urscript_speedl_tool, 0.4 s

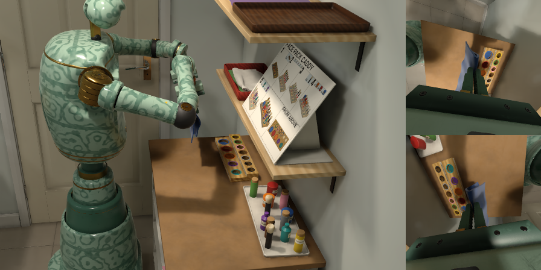R 1 844 1749, 25 97 5, -96 26 -14, 6. L -27 841 1919, 25 97 5, 95 -26 15, 5. Base. Camera 1896, 2 48 88, 100 -4 0

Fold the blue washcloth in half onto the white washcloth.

speedl(in_tool([0.021, -0.072, -0.126, 0.27, 0.00, -0.01]), a=5) # right
rq_move(252) # right
speedl(in_tool([-0.022, 0.074, -0.128, -0.26, 0.00, 0.00]), a=5) # left
rq_move(245) # left
set_base([0.000, 0.000, 0.000])
